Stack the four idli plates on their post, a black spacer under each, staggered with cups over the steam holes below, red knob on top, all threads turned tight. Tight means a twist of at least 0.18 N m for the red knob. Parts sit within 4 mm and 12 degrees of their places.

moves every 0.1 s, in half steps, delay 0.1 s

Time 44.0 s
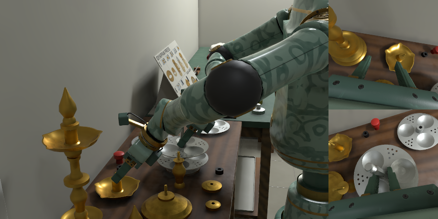C520 R510626527444582515525500597021e550572591 L469621473439577520532500595060e529545403

hold
hold
R500502502
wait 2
R520486497 L498498527500506498500
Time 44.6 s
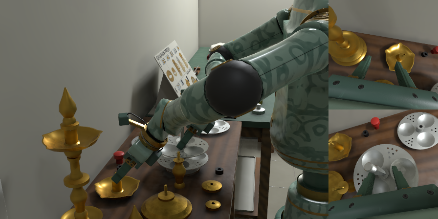C520 R510626527445582514525500597044e551572591 L469621473439577520532500595060e529545403

R542468494500500500516 L493496555497512494500
R549454507500494500500 L489492584495518493500
R543452533500486500500 L487492599495520493500
R517466564500476502500 L486500609495522491500
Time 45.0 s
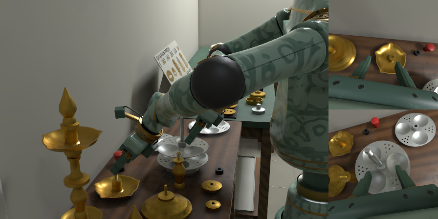C520 R518620528444582513522500598060e550572592 L467620485444579524541501591060e523544409

R490484590500470500500 L485510609495522491500
R472494603500468500500 L486520609495522491500
R465498600500466500500 L488530603495520491500
R456506593500464502500 L489538598497520490500
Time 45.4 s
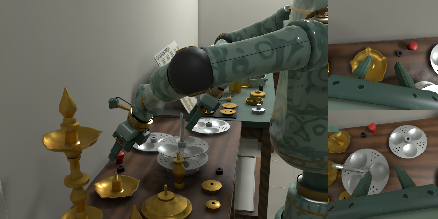C520 R516617546443582501501500600060e558565614 L464623508454584529555501584060e514543429

R445516584500464500500 L488540592497518492500
R435526573500466500500 L490532574497514494500
R428532564500468500500 L495524551497510496500
R425536559500468500500 L497512525500506498500
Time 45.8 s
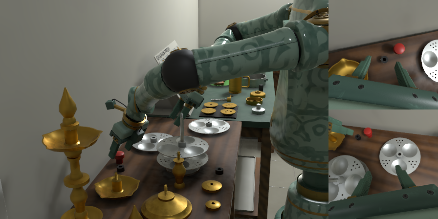C520 R503621563445582487476499597060e570558630 L462630526462587531564500577060e510548449

R427536554498470500500
R441528542498476500500
R458520530500484500500
R480510515500492500500
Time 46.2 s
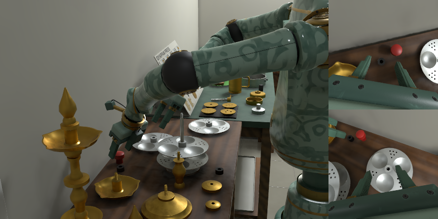C520 R490628574448582476458500591060e570555631 L462632528464588532565500576060e510550452

R494502503
hold
hold
hold
L498518502500502500484
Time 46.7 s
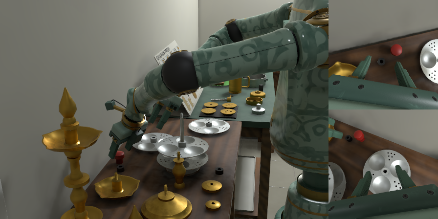C520 R488629575449582475456500590060e569554630 L462632528464587532565500576060e510550452

L496538503e504520518
R500500500 L497552505500502500500
L497554505
L498548502
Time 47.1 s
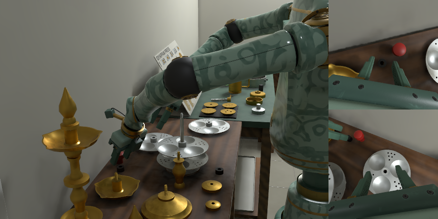C520 R488629575449582475456500590060e569554630 L461640529464588532567500575044e511553455

L498532500
L498516500
hold
hold
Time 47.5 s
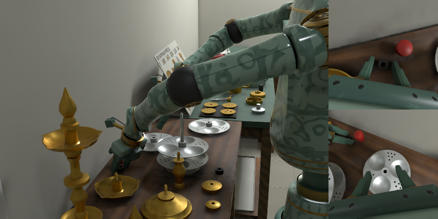C520 R488629575449582475456500590060e569554630 L461646529464588532567500575044e513559458

hold
L502498500500502500468
hold
hold
hold
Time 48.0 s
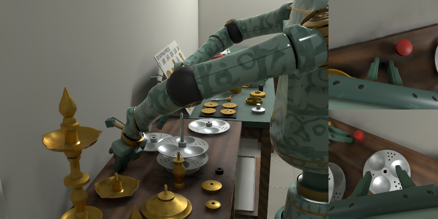C520 R488629575449582475456500590060e569554630 L461646529464588533567500574021e513559458

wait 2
L500494500
L502472500
L506446499500498500500
L524424499500492500500
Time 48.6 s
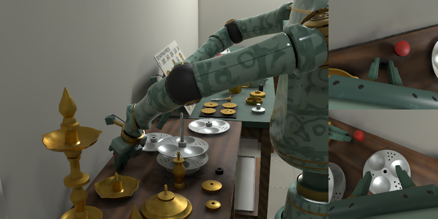C520 R488629575449582475456500590060e569554630 L461642529464587533567500574021e512558457

L544410500500486500500
L559406500498480500500
L565408501498478500500e493432479
L569414501500478500500e495434491
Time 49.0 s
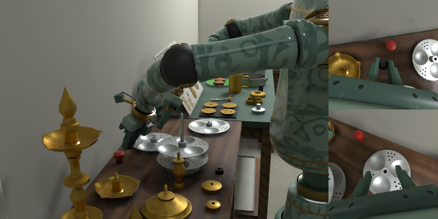C520 R488629575449582475456500590060e569554630 L470624529460587528559500581021e510546450

L573418500500476498500
L579422501500474498500
L585426503500474498500
L589434502498472500500
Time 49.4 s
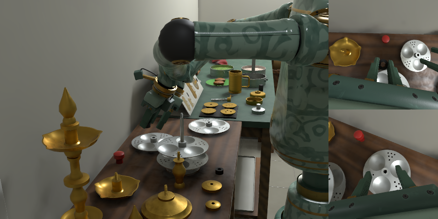C520 R488629575449582475456500590060e569554630 L486607529456587522544499590021e509532449

L589440500498472500500
L573454500498476498500
L554468499500482498500
L528484498
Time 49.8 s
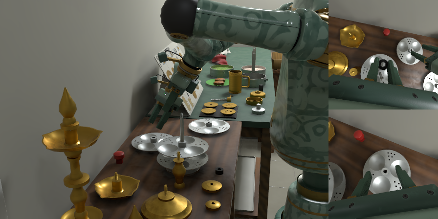C520 R488629575449582475456500590060e569554630 L502596529453587513527500596021e511520456

L510494499
L502500500
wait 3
L502498502
hold
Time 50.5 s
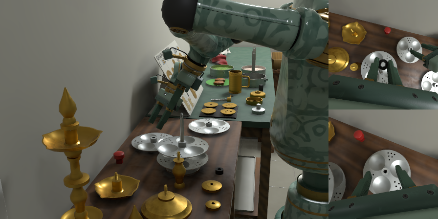C520 R488629575449582475456500590060e569554630 L504595529453587512525500597021e511517458

hold
hold
R496518499500498500484 L524502497
R492536497 L544508496
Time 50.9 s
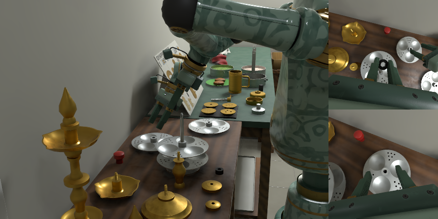C520 R488629575449582475456500590060e569554630 L504595529453587512525500597021e511517458

R491550495500496500500 L538516497
R491552495 L518524500
R494546497 L506532499
R498534498 L502538500
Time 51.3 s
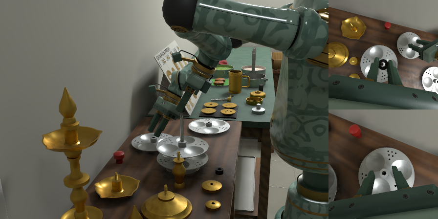C520 R486638574449582474454500589044e566559626 L511598528453587512525500597021e511518461

R500516500 L500548500
R502504498500500502468 L502564500
L500578498
R500500500500500500500 L500582498
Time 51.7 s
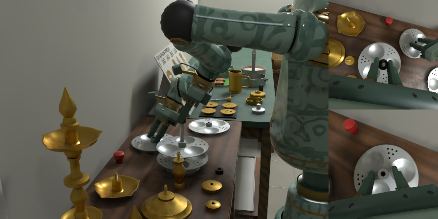C520 R485642574449582474454500589042e566562624 L511608528453588512525500597021e510526463

L502564500
L502542500
L502518500
L500504498500500500523
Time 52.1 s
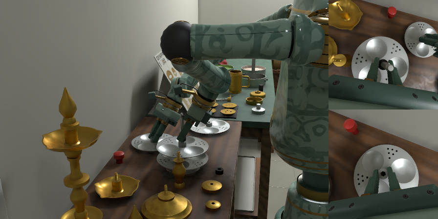C520 R485642574449582474454500589021e566562624 L511622528453587512525500597021e510536465

hold
L500500500
hold
hold
hold
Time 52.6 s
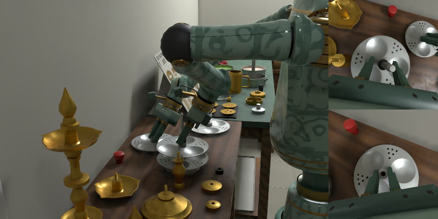C520 R485642574449582474454500589021e566562624 L511623528453588512525500597044e510537465

R500470500 L520484495
R501440496 L539468487
R503410479500494500500 L549456471500500502500
R507400459500488500500 L544456452501500504516
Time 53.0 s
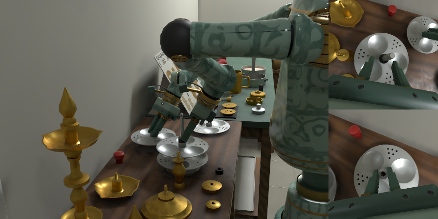C520 R485635573449582474454500589021e566559626 L516619527453587513525500597044e510534465

R506398441500482500500 L514470427501502506500
R508404428500478500500 L482488410501504508500
R510406424498478500500 L465496402501504508500
R510406422498478500500 L463498402503504508500e513526359
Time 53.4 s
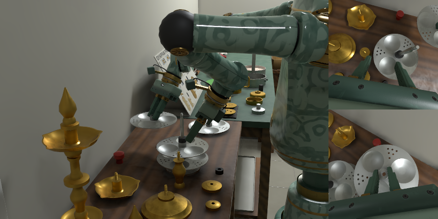C520 R487615561453582468443499582021e564548627 L516613511449585515527500596060e509529455

R510406426500478500500 L463498402503504510500e532554336
R510410428500478500500 L462500400501502510500e552558335
R508426440500482500500 L462504400501502510500e570546347
R507450459500488500500 L463510404501504510500e582532362
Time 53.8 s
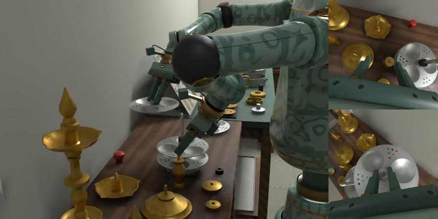C520 R489596546458582461431499573021e559538623 L508613491445582517530500596060e515537423

R503472479500494500500 L463520408501504510500e593534378
L466528416501502508500
L475530433501502508500
R500500502498500500500 L484524454e547514459
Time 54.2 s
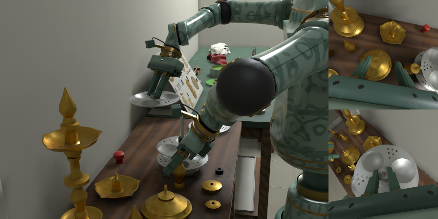C520 R489591542460582459428499570021e556534621 L501618473440578520532500595060e533543398

L493514477
hold
R502498500
hold
R504498497
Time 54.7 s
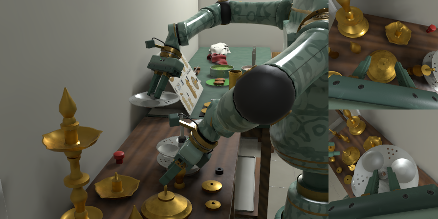C520 R489591542460582459428500570021e557535621 L499621468439577520532501595060e539545393

R520500485
R542502468
R560502453
R571502446
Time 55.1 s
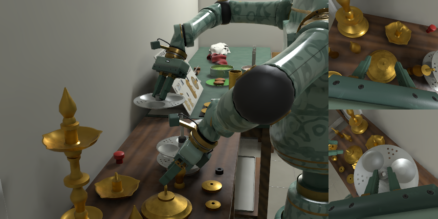C520 R497592536459582459429500570021e556534621 L499621468439577520532501595060e539545393

R575504443
R568506448
R544514468
R520524485
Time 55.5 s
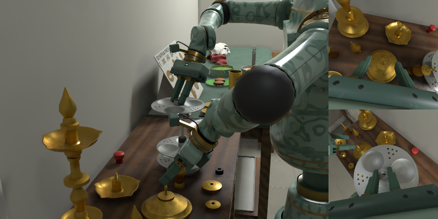C520 R509593527459582459428500570021e554534618 L499621468439577520532500595060e539545393

R506530497
R502534500
R502542500
R502552500
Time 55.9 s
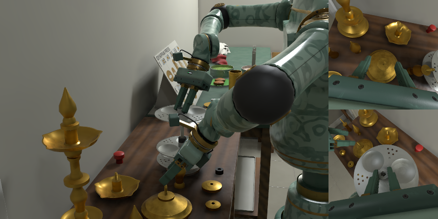C520 R510600526460582459428500570021e553538617 L499621468439577520532501595060e539545393

R500564500
R500570502
R502556502
R500536502
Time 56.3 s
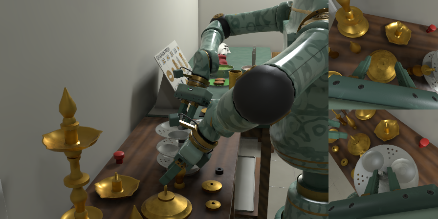C520 R510613526460582459428500570021e554548616 L499621468439577520532500595060e539545393

R500514502 L500498500
R500504502500500500523
hold
hold
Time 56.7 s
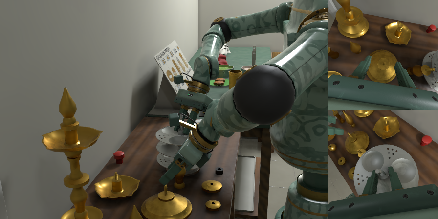C520 R510616526460582458428500569041e554551616 L499621468439577520532500595060e539545393

hold
R500500500
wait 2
R514484516 L515504518500508500500
R531468534 L532508540497516496500
R544460557500504500500 L549512562495522495500
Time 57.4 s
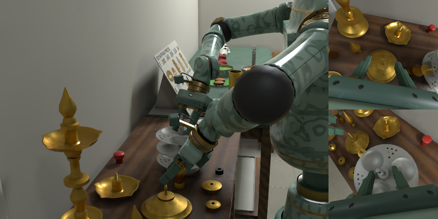C520 R511615527460582458428500570044e555550617 L500621469440577522534500594060e538545393

R550468574502510500516 L561514575495528495500
R547490591502518498500 L565516580495530493500
R539516598502526498500 L567518580495530493500
R534530604502530498500 L568518582495532493500
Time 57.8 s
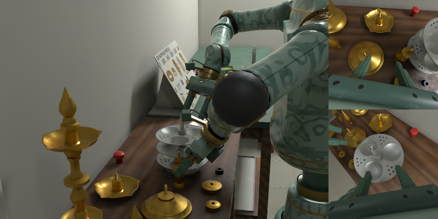C520 R521609542457582462433500574060e566546630 L511624484448580529551502586060e530549402

R534532604502532498500 L568518582495532493500e452524579
R534530604502530498500 L566516582495532493500
R534530602502530498500 L567516580495530493500
R534530604502530498500 L567516578495530491500
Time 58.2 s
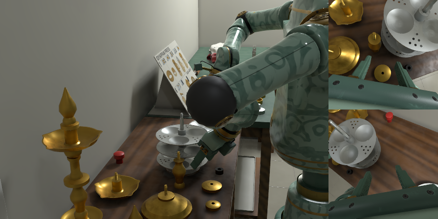C520 R528616563451583472451500587060e584548641 L525628500459584536569502572060e520555419

R534530602502530498500 L560516571495528493500
R534530604502530498500 L548512556497524494500
R534530604502530498500 L536508540497518496500
R534528602502530498500 L519502520
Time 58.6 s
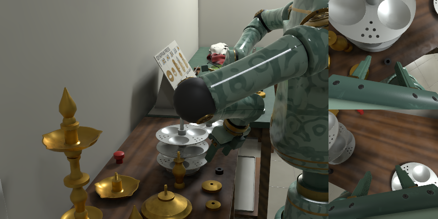C520 R535622585448584484471500596060e604548647 L538631515471587540582501557060e515560436

R532528599502530498500 L507500507
R527522579502524498500
R519516554502516498500
R510508529
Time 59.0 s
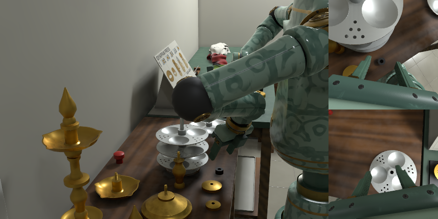C520 R541628605447585495491500600060e618545649 L540632518473587541584500554060e515561439

R503502510500502500500
hold
hold
hold
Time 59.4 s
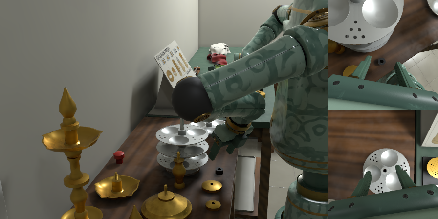C520 R542629608447585497494500600060e621544649 L540632518473587541584500554060e515561439

hold
L500500498
L498500498
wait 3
L500518502500500500484
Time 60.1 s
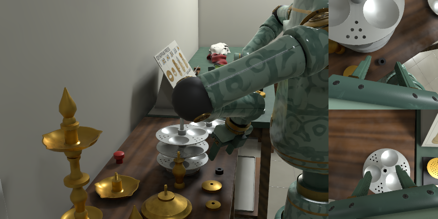C520 R542629608447585497494500600060e620544649 L540632518473587541584500554060e515560439

L499538506500502500500
L497552508
L497554506
L501546504
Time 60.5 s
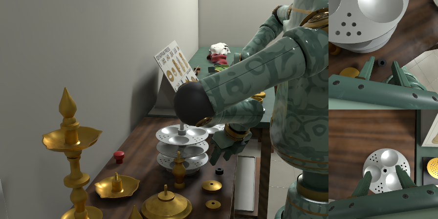C520 R542629608447585497494500600060e620544649 L539638519474587541584500553044e516564440

L500532502
L500516500
hold
hold
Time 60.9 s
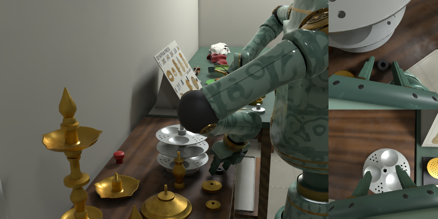C520 R542629608447585497494500600060e620544649 L539646519474587541585500553044e517568441

L502500500500500500468
hold
hold
hold
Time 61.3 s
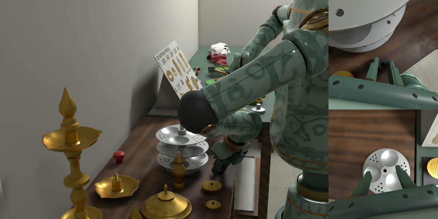C520 R542629608447585497494500600060e620544649 L539646520474587541585500553021e517568441

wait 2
L500494498
L500472498
L497446492
L486428472500504500500
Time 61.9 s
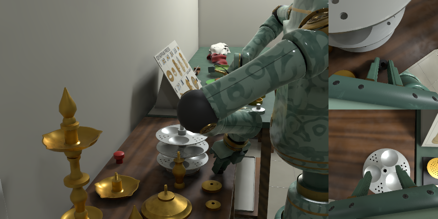C520 R542629608447585497494500600060e620544649 L539644519474587541585500553021e517567441

L475422449500506500500
L467424434500508498500
L461424435500510498500
L456418460500512500500
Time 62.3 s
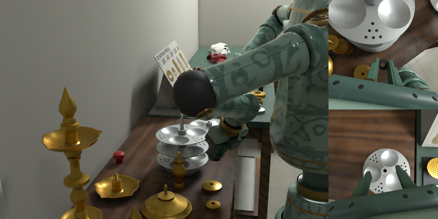C520 R542629608447585497494500600060e620544649 L535628510476587542586500550021e515553428

L451412495500516500500
L452414533500518500500
L453420559500518500500
L457426572500518500500
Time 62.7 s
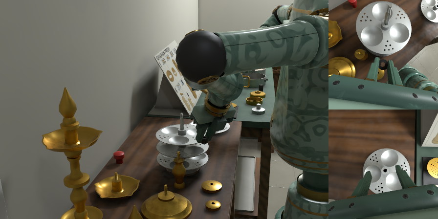C520 R542629608447585497494500600060e620544649 L525611508480587545591500541021e517532420

L459432572500518500500
L470444559500514500500
L479460539502510500500e501460536
L489478520
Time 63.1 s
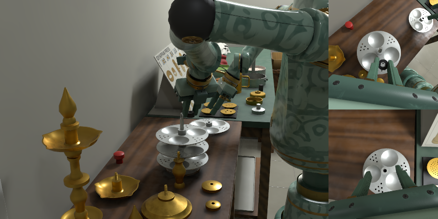C520 R542629608447585497494500600060e620544649 L517597522486588546596500529021e514517432

hold
hold
hold
hold
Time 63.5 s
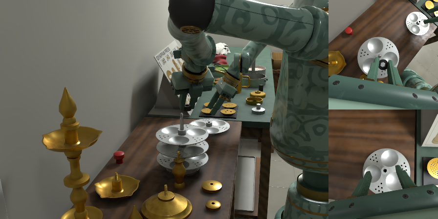C520 R542629608447585497494500600060e620544648 L515595524487587547596500527021e515514434

hold
R496518501500500500484 L486504518
R490536499 L474508532
R488550502500498500500 L478516529
R490554501500498500500 L490524514
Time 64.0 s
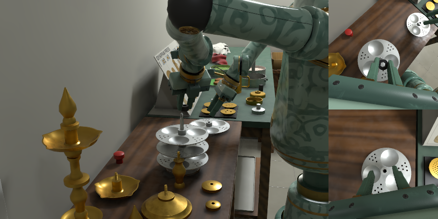C520 R541633608447585497494500600044e618546648 L513596527487587547596500527021e514515437

R494544499 L498530502
R498530498 L500536498
R500516500 L500548500
R500506500500500500468 L500556500
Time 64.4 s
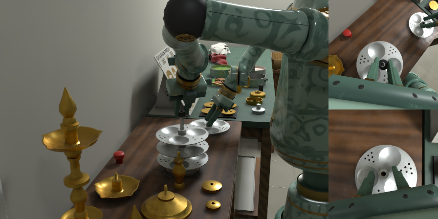C520 R540642608447585496493500600044e613550648 L511602529487587547596500527021e512520439

L500548498
L502534498
L502518500
L500504500500500500523
